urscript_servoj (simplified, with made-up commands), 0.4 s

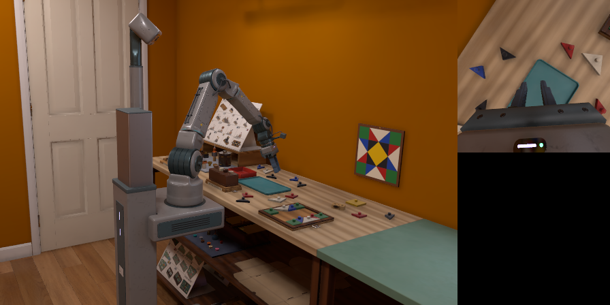R joints -37 32 -25 104 -14 39 -102, 590 83 92, 23 -31 -92, -79 -61 1, 28. Torso joints 472. Base. Camera -696 -1499 604, 53 82 -21, 85 -53 2
servoj([-0.6427, 0.5621, -0.4365, 1.8112, -0.2379, 0.6802, -1.7741])
rq_move(191)
set_torso([0.472])
set_base([0.000, 0.000, 0.0000])

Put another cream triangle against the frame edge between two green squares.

servoj([-0.6325, 0.6670, -0.3027, 1.5889, -0.2383, 0.7173, -1.9399])
set_base([0.000, 0.000, 0.0004])
